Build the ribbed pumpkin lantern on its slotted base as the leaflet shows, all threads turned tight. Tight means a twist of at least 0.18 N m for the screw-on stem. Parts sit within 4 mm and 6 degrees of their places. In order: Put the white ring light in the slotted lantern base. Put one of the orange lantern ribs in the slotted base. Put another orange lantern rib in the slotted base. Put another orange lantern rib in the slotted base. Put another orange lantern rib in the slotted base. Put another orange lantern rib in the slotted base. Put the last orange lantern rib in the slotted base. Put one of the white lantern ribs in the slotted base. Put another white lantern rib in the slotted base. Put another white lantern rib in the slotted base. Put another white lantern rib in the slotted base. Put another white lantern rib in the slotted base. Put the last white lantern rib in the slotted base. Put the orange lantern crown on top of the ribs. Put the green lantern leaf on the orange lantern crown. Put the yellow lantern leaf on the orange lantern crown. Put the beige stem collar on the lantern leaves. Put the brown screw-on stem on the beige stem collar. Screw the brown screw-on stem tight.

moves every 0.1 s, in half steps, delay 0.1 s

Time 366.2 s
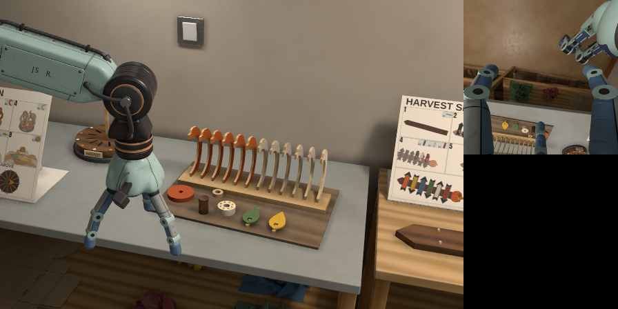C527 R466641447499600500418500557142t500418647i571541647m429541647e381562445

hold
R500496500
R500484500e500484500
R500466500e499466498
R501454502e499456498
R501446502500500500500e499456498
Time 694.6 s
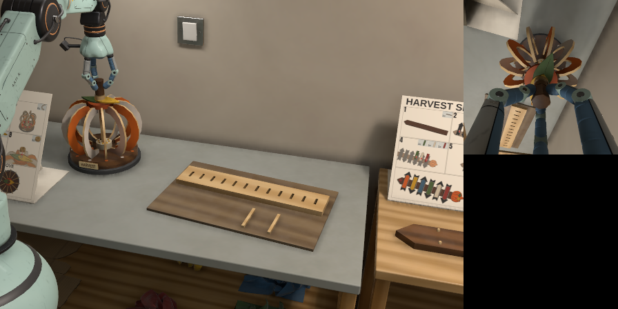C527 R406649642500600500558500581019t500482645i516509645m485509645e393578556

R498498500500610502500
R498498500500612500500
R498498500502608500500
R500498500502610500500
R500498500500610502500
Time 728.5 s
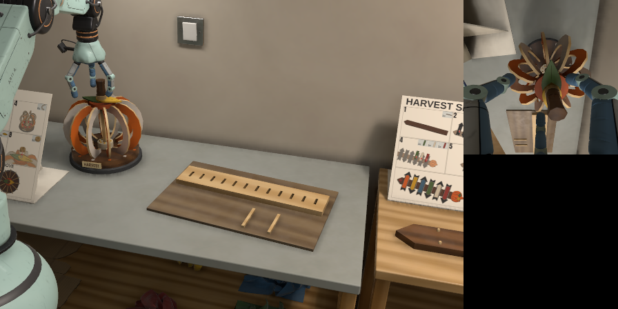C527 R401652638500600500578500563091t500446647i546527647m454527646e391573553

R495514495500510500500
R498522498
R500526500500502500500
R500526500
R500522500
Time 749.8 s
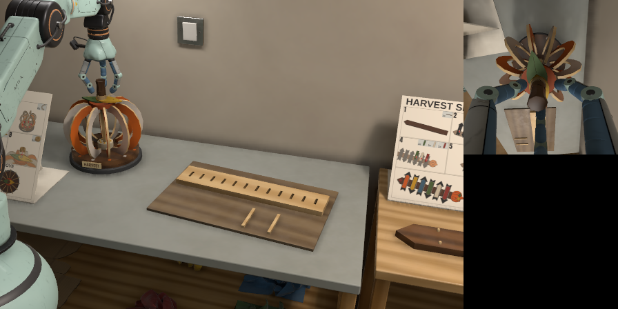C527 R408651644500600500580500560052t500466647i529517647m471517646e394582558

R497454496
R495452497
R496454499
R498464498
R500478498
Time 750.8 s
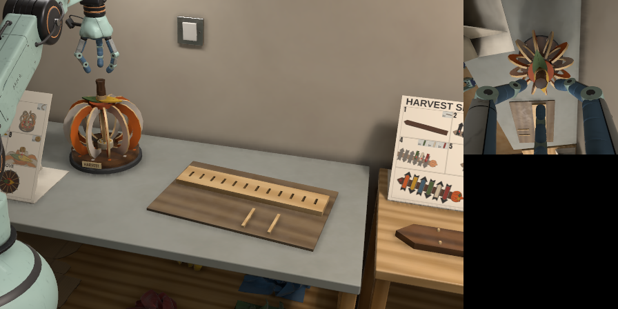C527 R407635643500600500580500560052t500466647i529517647m471517646e394580557

R508506476506526511500
R511506461507542517500t500505500
R513510453506552523500t500505500i495497500m504498500
R515512448505558526500t500505500i495497500
R515512448501556526500t500505500m504498500
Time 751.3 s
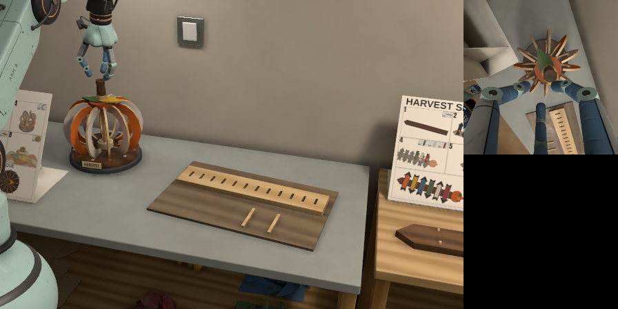C527 R409638634487599507595510530038t500473647i523513647m476514646e397566547

R515512448499556529500t500505500i495497500m504498500
R515514450498556531500t500505500i495497500m504498500
R515514450496554531500t500505500i495497500m504498500
R513516451496554531500t500505500i495497500m504498500
R512526455495556529500t500505500i495497500m504498500
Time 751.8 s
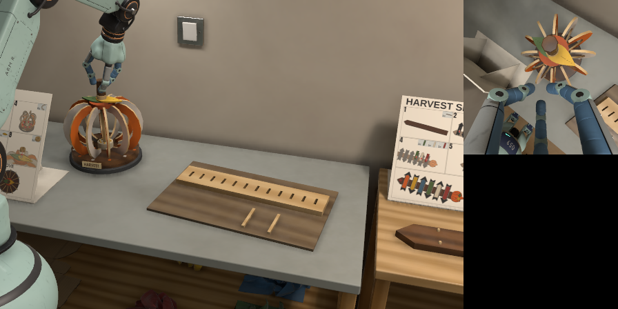C527 R412641621467593518591536479024t500481647i516509647m481511646e402555534

R509540462495558525500t500505500i495497500m504498500
R508550468496556523500t500505500i495497500m504497500
R507554472497556525500t500505500i495497499m504497500
R507556472497556527500t500505500i495497499m504497500
R507556472497554527500t500505500i495497500m504498500
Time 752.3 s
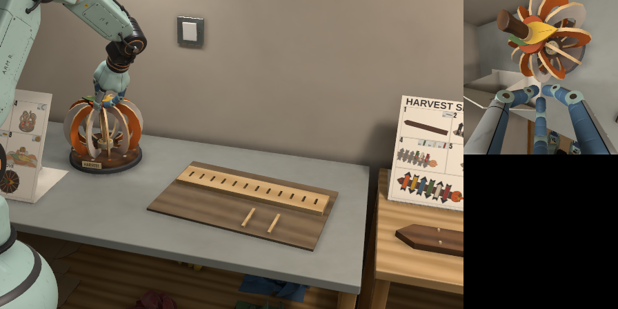C527 R414653611459584536555554436009t500489647i509505647m487508646e405550526

R507556470495554529500t500505500i496498500m504498500
R505556473496552531500t500505500i496498500m504498500
R507556472496550533500m504497500
R507558472495550536500m504497500
R506558477495548538500m505497500
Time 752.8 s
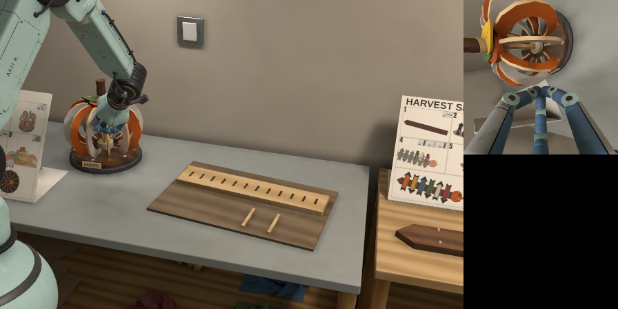C527 R416668604458574553501559419000t500493648i506505648m491505647e410552526

R505560481496548535500t500505498i495496497m503498498
R502562489495548529500t500506497i493495496m505497497
R498562500496546523500i494495496m504498497
R498564509495544519500i493495496m505497497
R498564511497544517500
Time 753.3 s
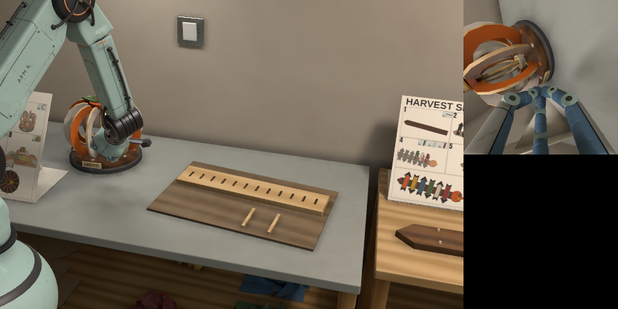C527 R416685601466565568450548428000t500494648i506505648m492504647e418561533

R498560509499542514500
R498554509501536514500
R497544515500526510500t500505497
R495536519501518506500i494496496
R496528521501510504500
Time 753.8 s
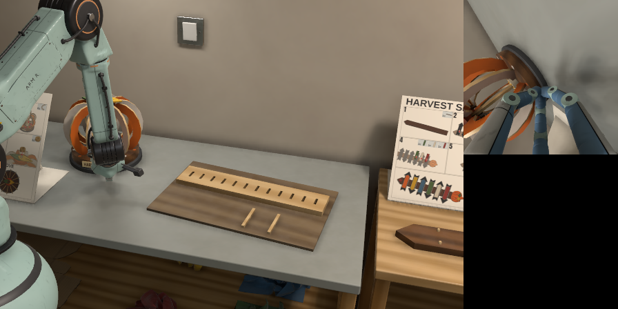C527 R416699605481563575425540448000t500494647i506505648m492504647e418573544

R495522519
R496510513
Rt500504497
hold
hold
hold
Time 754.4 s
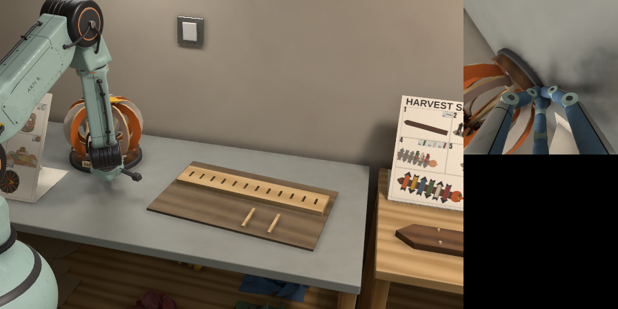C527 R415703608482562576423539450000t500493647i506504647m493504647e417578548

R496500509i495497497
R491498518
R490498522
R490498524
R492498522
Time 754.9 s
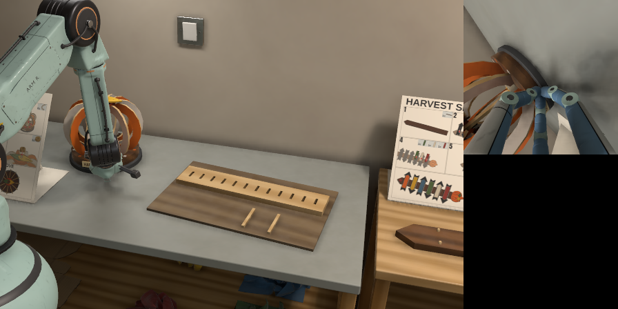C527 R414703612482562576423539450000t500493647i506504647m493504647e416578549

R492498522t500504498
R491500528t500509495i487493492m509494494
R490500534t500520487i473485478m522485481
R491500536502500500500t500529478i462478462m532479466
R491500538t500529478i462477460m533478465
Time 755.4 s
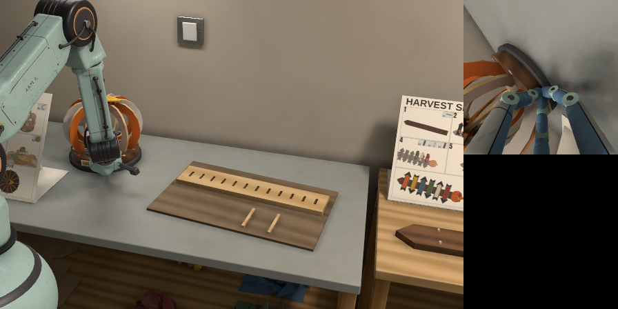C527 R412702615482563576423539450000t500497644i506505647m496506645e414578550

R491500538
R491502538t500526480i462476461
R491502538t500527481
R491502538
hold
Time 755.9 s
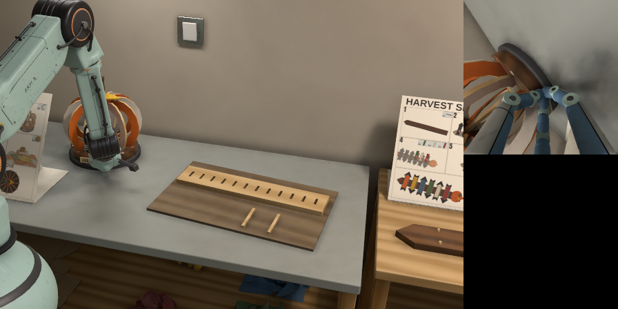C527 R411702621482563576423539450000t500500643i506506647m497508645e412579551

Rt500526480i462475460
Rt500526479
hold
R499500504t500526480i462475461m532477466
R502496491t500513489i474482476m521483480
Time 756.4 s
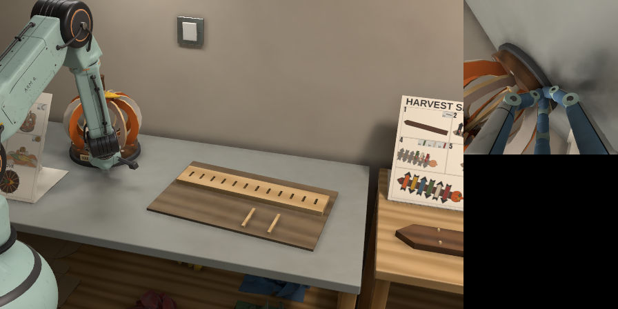C527 R410702623482562576423539450000t500499644i506506647m496508645e411580552

R507490474t500487500i501498494m496498496
R512484455t500471501i522511499m476511501
R515476448t500474502i525514501m473513503
R521464449t500477502m478511503
R528450454
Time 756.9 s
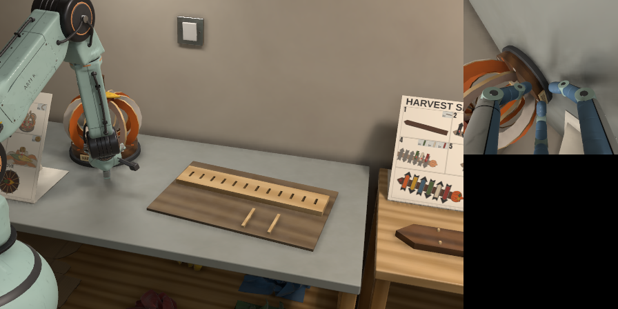C527 R413698614482562576423539450041t500472646i525514647m475515646e413575548

R533438461t500495500i503502500
R538428464t500499500
R538426464
R540426464
R537434469
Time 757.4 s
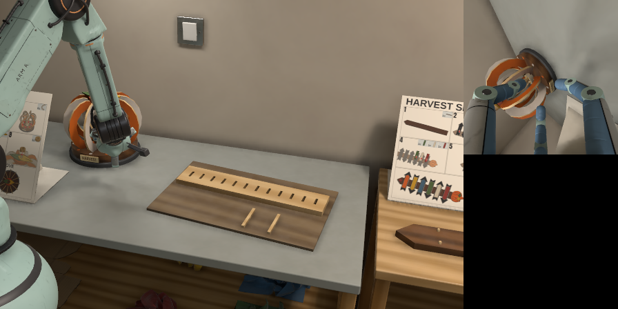C527 R423679603482562576423539450055t500464646i530518647m469518646e415560534

R532442474
R521458482
R514472487
R507488495
hold
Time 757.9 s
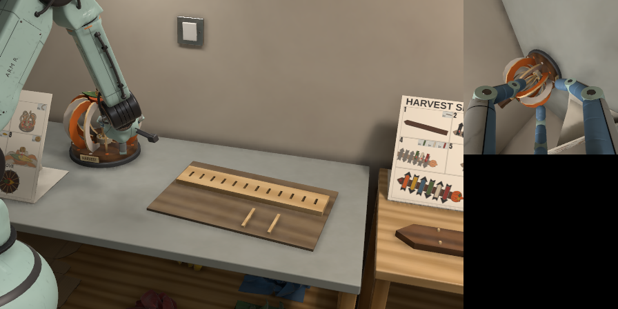C527 R429667598482562576423539450055t500464646i530518647m469518646e414551522

hold
hold
hold
hold
hold
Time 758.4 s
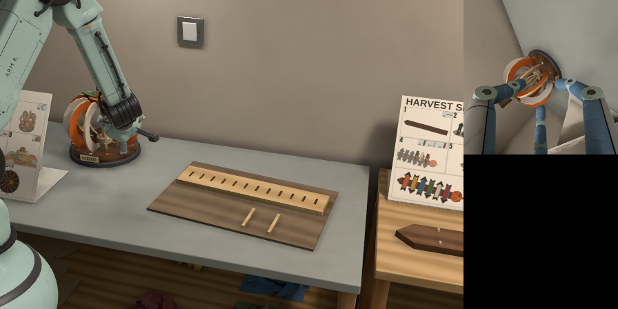C527 R429667598482562576423539450055t500464646i530518647m469518646e414550521

hold
hold
